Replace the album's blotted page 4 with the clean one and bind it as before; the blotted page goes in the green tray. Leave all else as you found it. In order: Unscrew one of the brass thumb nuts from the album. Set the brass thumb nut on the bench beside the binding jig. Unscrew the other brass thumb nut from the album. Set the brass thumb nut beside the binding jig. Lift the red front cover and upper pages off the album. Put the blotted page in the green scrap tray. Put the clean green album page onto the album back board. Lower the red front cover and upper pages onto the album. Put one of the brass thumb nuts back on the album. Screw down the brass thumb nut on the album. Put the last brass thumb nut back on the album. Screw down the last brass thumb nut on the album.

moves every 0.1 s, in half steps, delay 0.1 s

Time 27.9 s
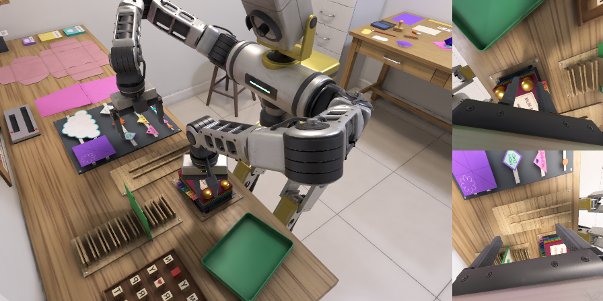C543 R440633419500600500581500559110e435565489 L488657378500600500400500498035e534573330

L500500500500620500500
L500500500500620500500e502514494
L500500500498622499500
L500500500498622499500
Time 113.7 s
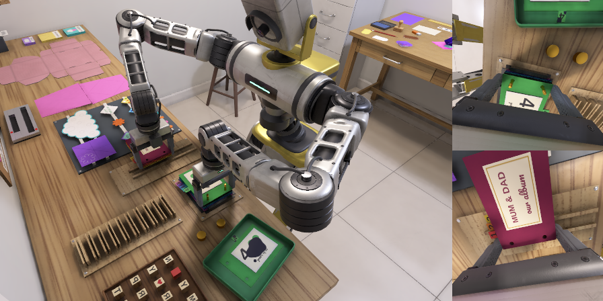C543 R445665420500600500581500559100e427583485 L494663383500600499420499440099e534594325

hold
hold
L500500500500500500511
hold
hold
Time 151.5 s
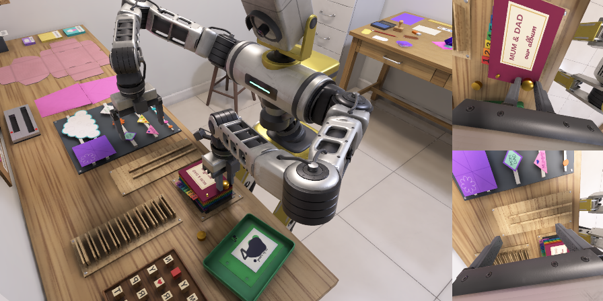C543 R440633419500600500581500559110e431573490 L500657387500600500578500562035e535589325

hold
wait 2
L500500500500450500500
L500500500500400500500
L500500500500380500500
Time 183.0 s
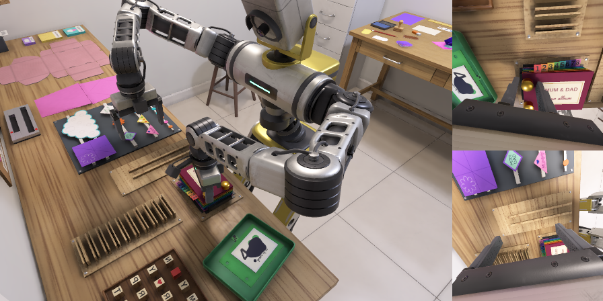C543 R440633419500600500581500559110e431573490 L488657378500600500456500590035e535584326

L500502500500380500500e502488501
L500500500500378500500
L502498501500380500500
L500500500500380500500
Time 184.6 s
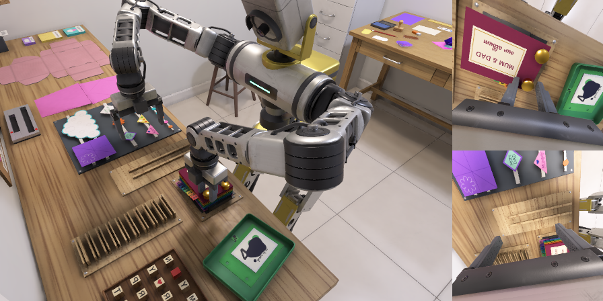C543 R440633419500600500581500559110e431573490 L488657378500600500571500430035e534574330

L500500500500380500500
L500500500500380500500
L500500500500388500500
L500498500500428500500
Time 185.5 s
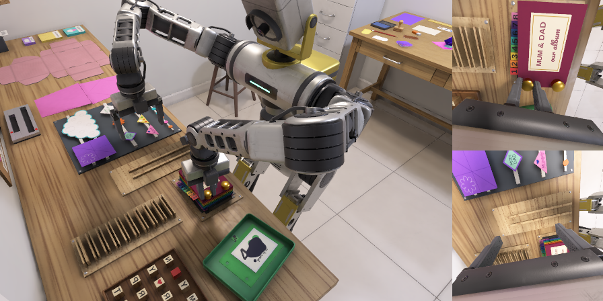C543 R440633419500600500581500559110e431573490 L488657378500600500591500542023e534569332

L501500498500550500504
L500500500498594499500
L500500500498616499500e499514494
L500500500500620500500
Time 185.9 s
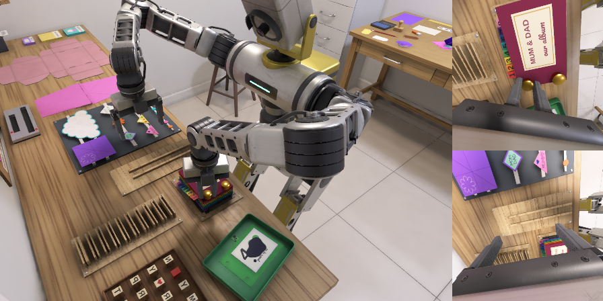C543 R440633419500600500581500559110e431573490 L488657378500600500600500508023e534571331

L500500500500620500500
L500502500500620500500
L500502500500620500500e503512492
L500502500500622500500
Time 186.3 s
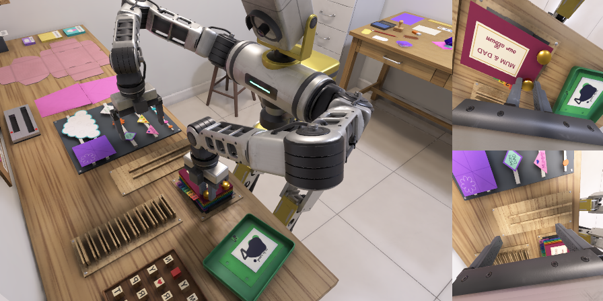C543 R440633419500600500581500559110e431573490 L489657378500600500569500427023e535575329

L500502500500622500500
L499502502500620500500
L499502502500620500500
L499502502500620500500e500508497
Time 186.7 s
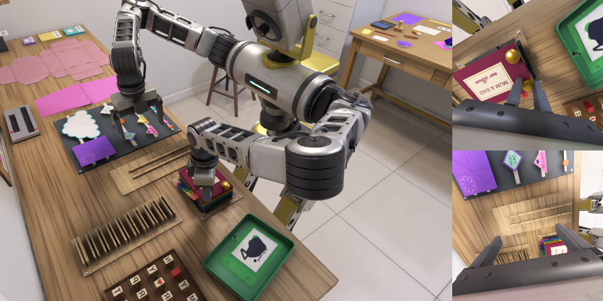C543 R440633419500600500581500559110e431573490 L489657378500600500486500401023e535578328

L500502500500622500500
L500502500500622500500
L500502500500620500500
L500502503500620500500e498508499
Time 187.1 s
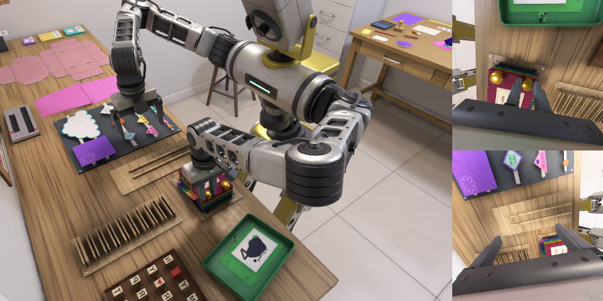C543 R440633419500600500581500559110e431573490 L488657378500600500414500450023e535580327

L500502503500620500500
L502502501500622500500
L500502500500622500500
L500502500500620500500e502504497
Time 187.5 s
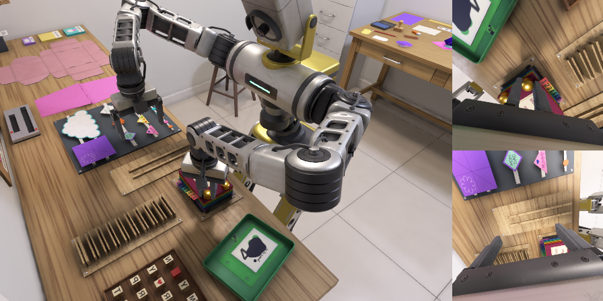C543 R440633419500600500581500559110e431573490 L488657378500600500407500536023e535583326

L500502500500620500500
L502502501500620500500
L502502501500620500500
L503502500500622500500
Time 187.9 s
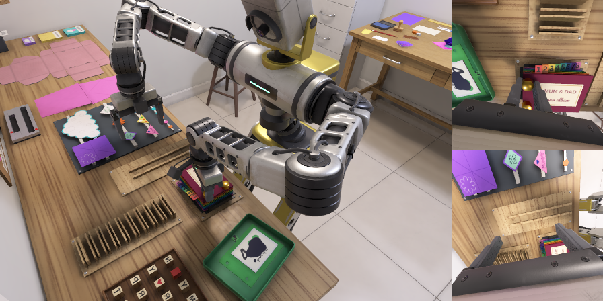C543 R440633419500600500581500559110e431573490 L488657378500600500459500591023e535584326

L501502498500622500500e500504500
L500502500500612500500
L500502500498570499500
L500502500500526500512
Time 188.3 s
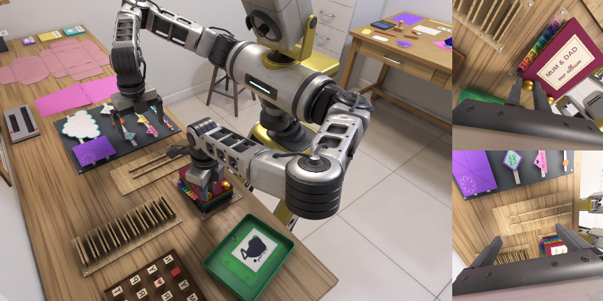C543 R440633419500600500581500559110e431573490 L488657378500600500545500589023e536586326

hold
hold
hold
hold
hold
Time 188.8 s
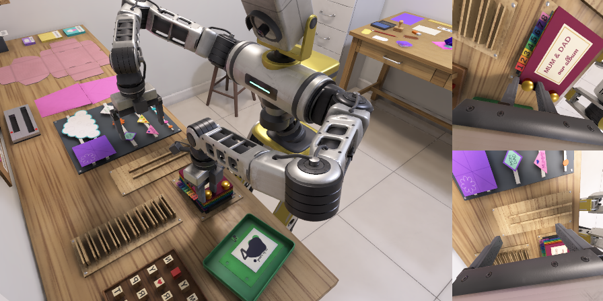C543 R440633419500600500581500559110e431573490 L488658378500600500563500578035e536586325

L500498500500450500500
L500498500500400500500
L500500500500382500500e496490505
L500500500500380500500
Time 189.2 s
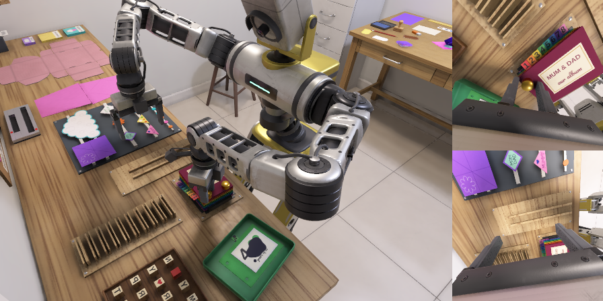C543 R440633419500600500581500559110e431573490 L488657378500600500532500595035e536586326

L500500500500380500500
L500500500500380500500e502488501
L500500500500380500500
L500500500500380500500
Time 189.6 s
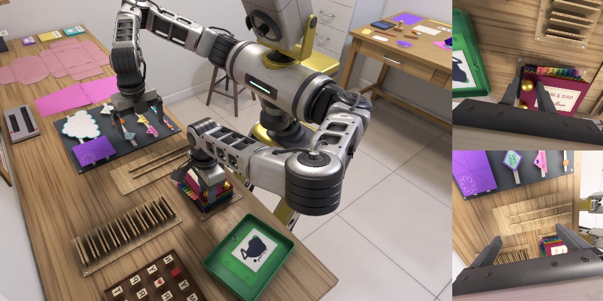C543 R440633419500600500581500559110e431573490 L488657378500600500446500584035e535584326

L500500500500378500500
L500500500500378500500e502486501
L500500500500380500500
L500500500500380500500
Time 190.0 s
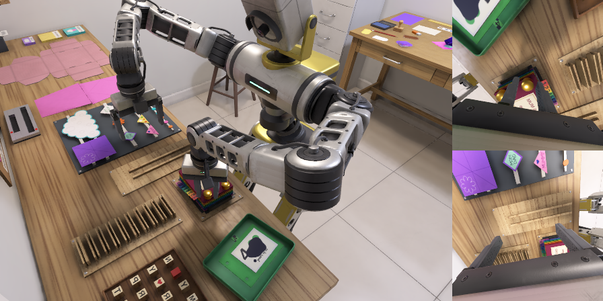C543 R440633419500600500581500559110e431573490 L488657378500600500400500499035e535582327

L500498500502380501500
L500498500502380501500e499488504
L500500500500380500500
L500500500500378500500
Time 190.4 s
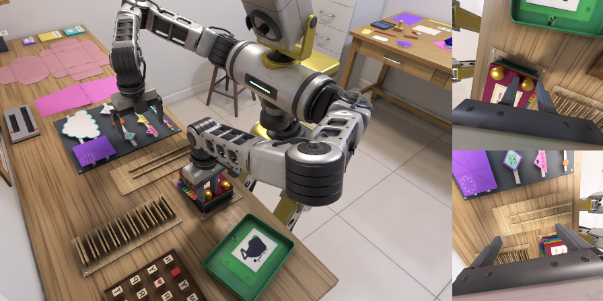C543 R440633419500600500581500559110e431573490 L489657378500600500438500422035e535580327

L500500500500378500500e497486508
L500500500500380500500
L500500500500380500500
L500500500500380500500e500482507
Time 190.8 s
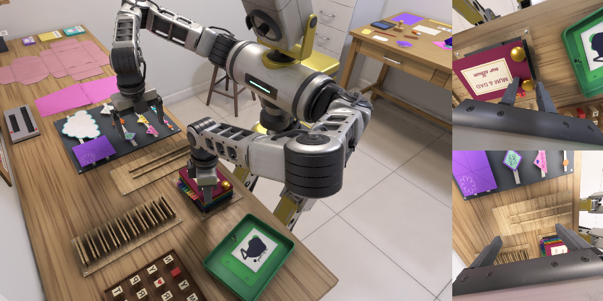C543 R440633419500600500581500559110e431573490 L488657378500600500523500403035e535577328

L500500500500380500500
L500500500500380500500
L500498500500378500500
L500500500500378500500e497480510
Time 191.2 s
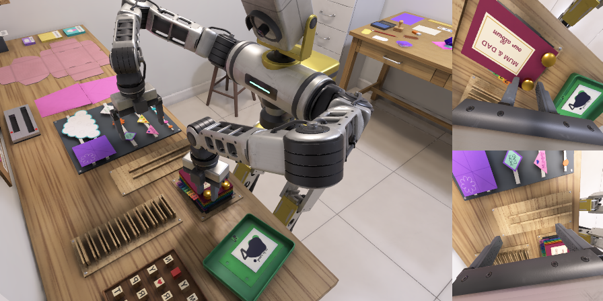C543 R440633419500600500581500559110e431573490 L488657378500600500590500457035e534574330

L500500500500380500500
L500500500500388500500
L500500500500430500500
L500500500500474500477
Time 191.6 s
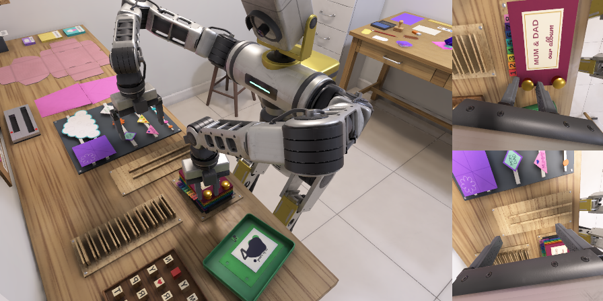C543 R440633419500600500581500559110e431573490 L488657378500600500593500538035e534570332

hold
hold
hold
L500500500500508500500
L500500500500550500500
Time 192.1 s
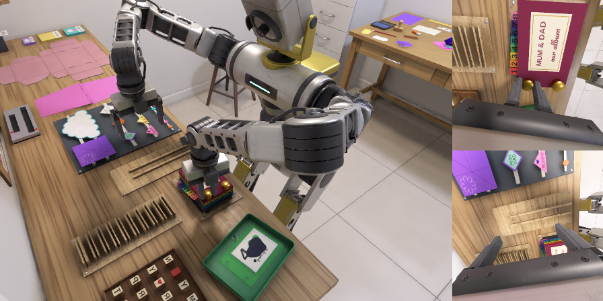C543 R440633419500600500581500559110e431573490 L488657378500600500591500542023e534569332

L500500500500596500500
L500500500500616500500e502514491
L500500500500620500500
L500500500500620500500
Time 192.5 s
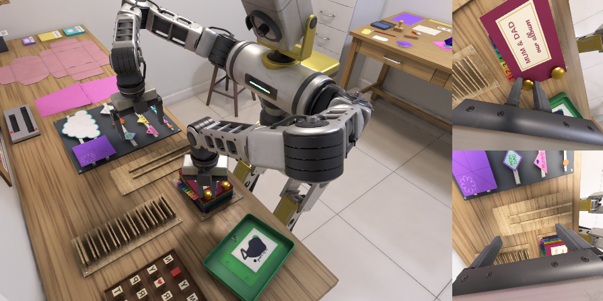C543 R440633419500600500581500559110e431573490 L489657378500600500600500497023e534572331

L500500500500620500500
L500500500500622500500
L500500500500622500500e500512497
L500500500500620500500
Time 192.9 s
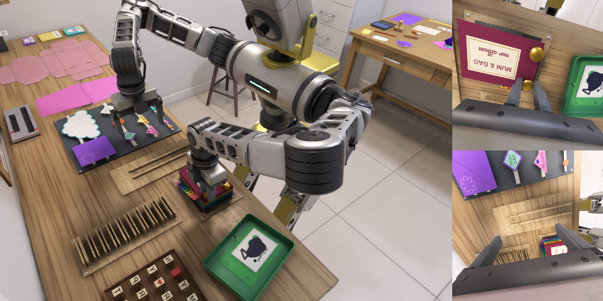C543 R440633419500600500581500559110e431573490 L489657378500600500550500414023e535576329

L500500500500620500500
L500500500500620500500
L500500500500620500500e498510499
L500500500500622500500
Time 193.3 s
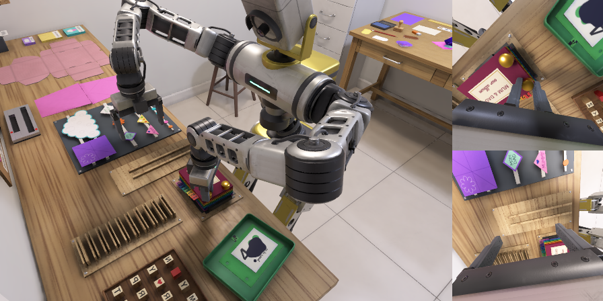C543 R440633419500600500581500559110e431573490 L489657378500600500475500403023e535579328

L500500500500622500500
L500500500500620500500e498510499
L500500500500620500500
L500500500500620500500
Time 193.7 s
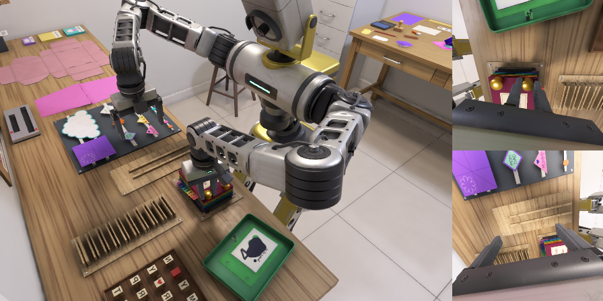C543 R440633419500600500581500559110e431573490 L489657378500600500405500470023e535581327

L500500500500620500500e502504497
L500500500500622500500
L500500500500622500500
L500500500500620500500
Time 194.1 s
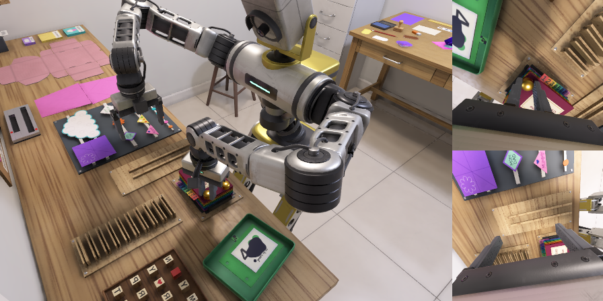C543 R440633419500600500581500559110e431573490 L488657378500600500417500556023e535583326

L500500500500620500500e502504497
L500500500500620500500
L500500500500622500500
L500500500500622500500
